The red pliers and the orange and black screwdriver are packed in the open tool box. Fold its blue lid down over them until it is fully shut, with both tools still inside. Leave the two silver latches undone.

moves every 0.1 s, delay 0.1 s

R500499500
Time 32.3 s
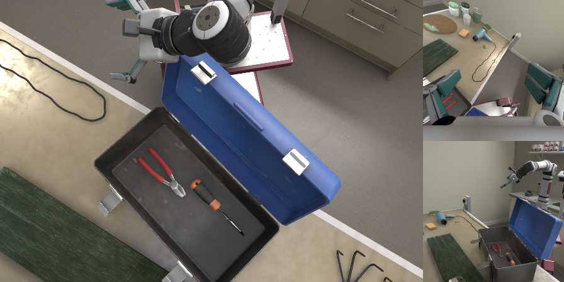C576 R456654338420553526507465593120e525626407

R506500498501496499500
R515501494502491497500
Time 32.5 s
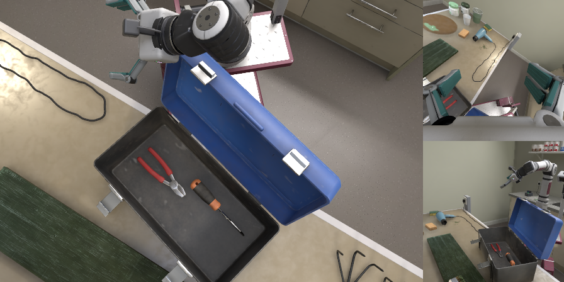C576 R457654338419554524505465593120e526626408

R524502491503486496500
R529502489503484495500
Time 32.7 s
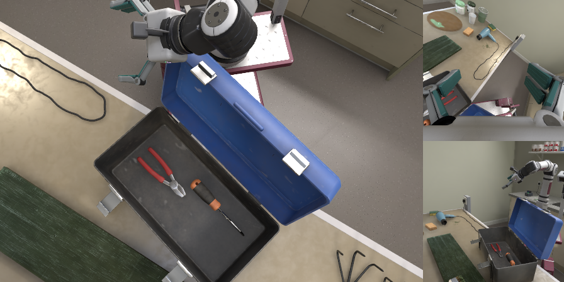C576 R462655336419556518494462593120e528627411

R532502489504483494500
R533502488504482494500e499502515
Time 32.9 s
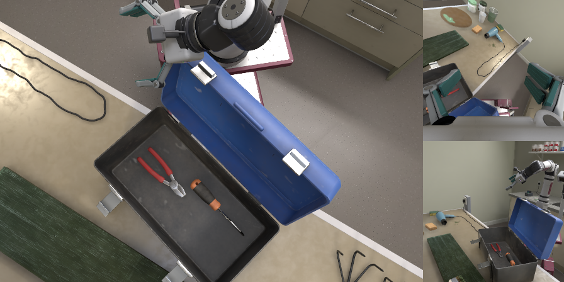C576 R469656334420559509481460590120e529627414

R533502487504482494500
R533501487504483494500
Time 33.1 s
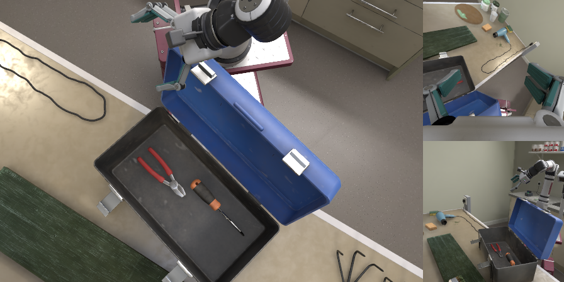C576 R474656332421561502471459586120e529627416

R533501487504483494500
R533501488504483494500
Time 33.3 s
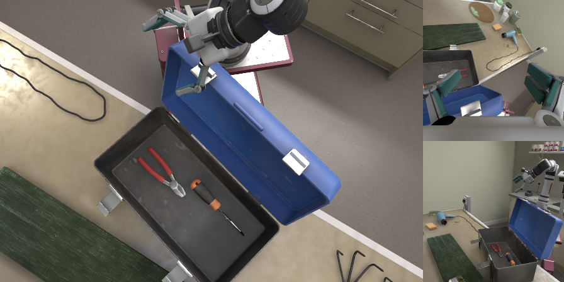C576 R482657329424564495459458581120e528628418

R534500488504482494500
R534500487504482494500
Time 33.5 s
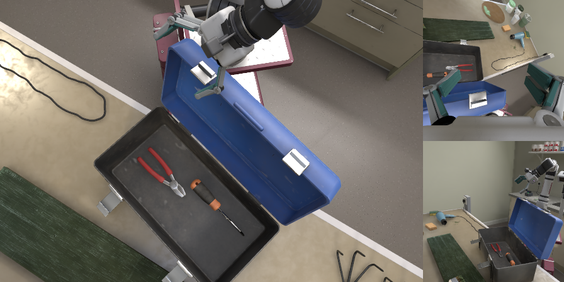C576 R489657326428568487446457573120e528628420

R533501487503483494500
R533502487504483493500
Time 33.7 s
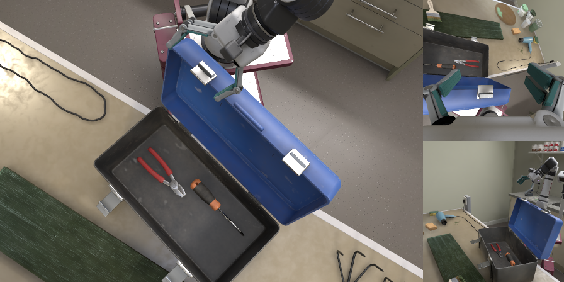C576 R498658323434572478433458561120e527628421

R532502488504483494500
R531502488504482494500
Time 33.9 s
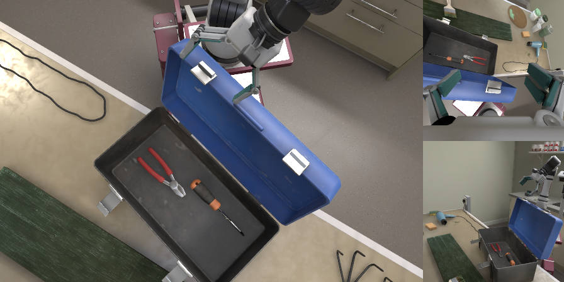C576 R504658321439575474426459553120e526628421

R530501489503482494500
R530502489504483494500
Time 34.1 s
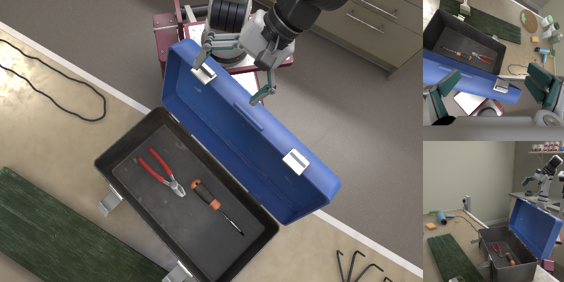C576 R510659318446578468418461542120e525628421

R528504489504483494500
R527504488504482494500
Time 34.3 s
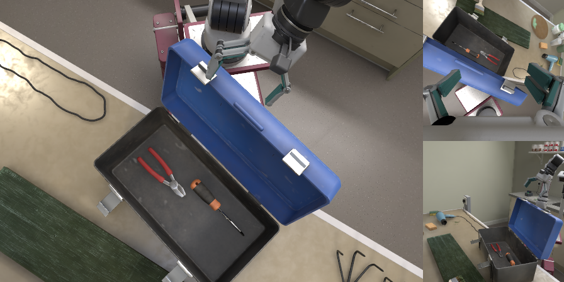C576 R517659316454581465412463530120e524628420

R525505489504482494500
R524506489504483494500
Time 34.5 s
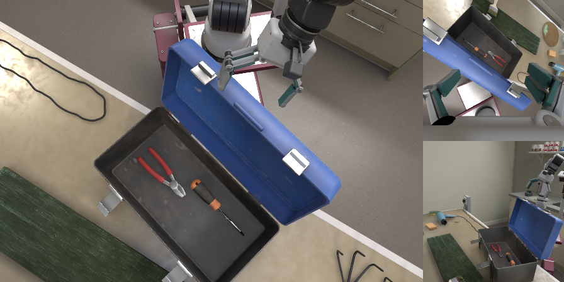C576 R524661313465585461406467513120e522627418

R520506491503484494500
R517506492503485494500
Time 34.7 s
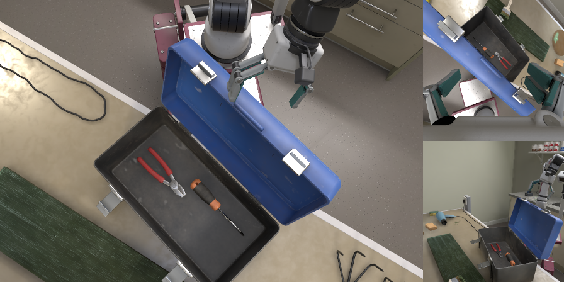C576 R529663310473588460404471500120e521627417

R514506494503487495500e492499495
R510504495502490497500e485499494
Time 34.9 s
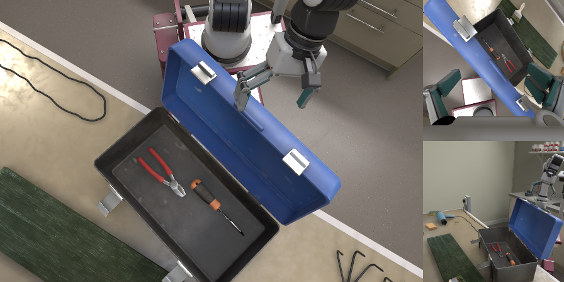C576 R532664309481589460404475490120e520627416

R507503497501492497500e482499493
R505503497501493498500e481499493
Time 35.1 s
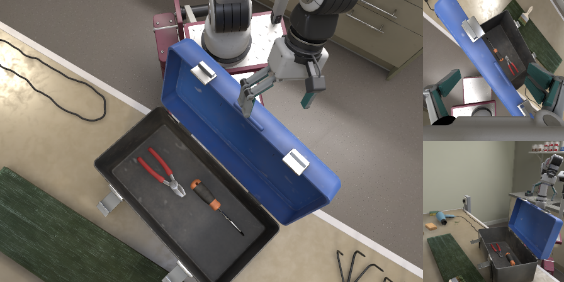C576 R533665308484590459404476485120e518627415

R505504497501494498500e481499492
R505504497501494498500e481500491
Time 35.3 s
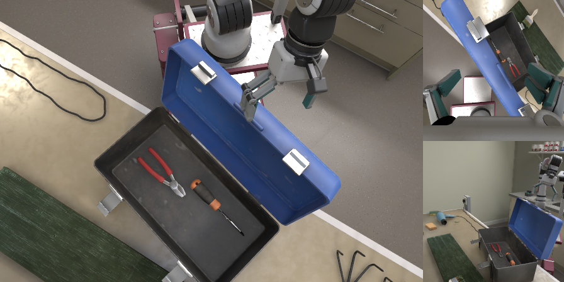C576 R534666308488591459405478480120e514626413

R505504498502494498500e481501490
R504503498502494498500e480502490
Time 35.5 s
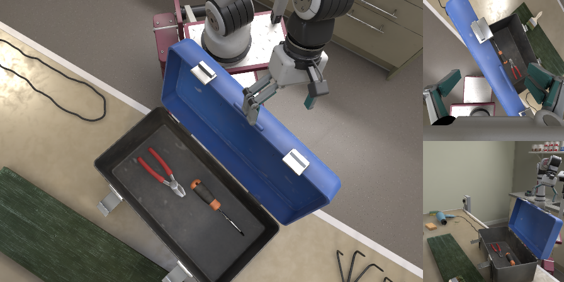C576 R536667307492591460405480474120e508626410

R503502498501495498500e483501491
R502501499
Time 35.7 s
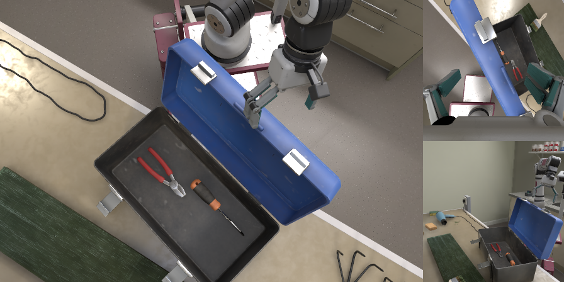C576 R536668306494592461406482471120e506627409

hold
hold
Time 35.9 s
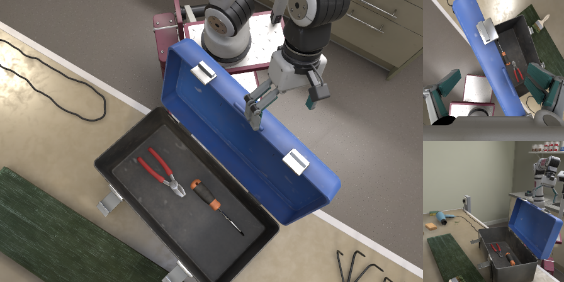C576 R537668306495592461406482470120e503627408

R500499501
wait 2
R499498501
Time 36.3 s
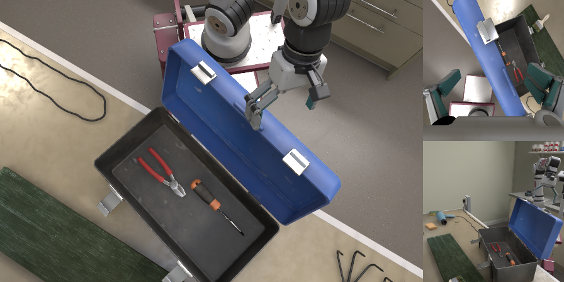C576 R537668306495592461406482470120e503627408

hold
R500498501
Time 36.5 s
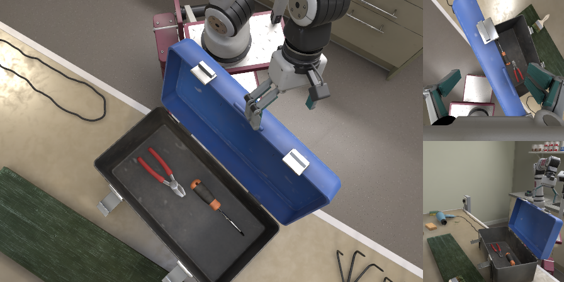C576 R537668306495592461406482470120e503627408

hold
hold
R499513496501500501500
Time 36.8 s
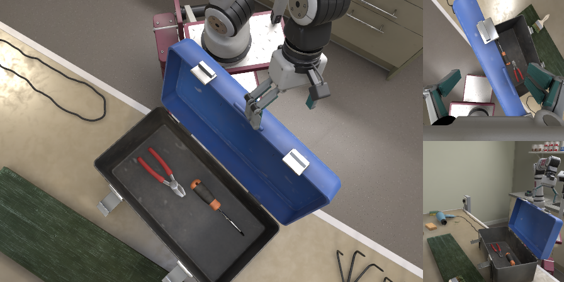C576 R537668306495592461406482470120e503627408

R497527491502499501500
R492538488503499501500
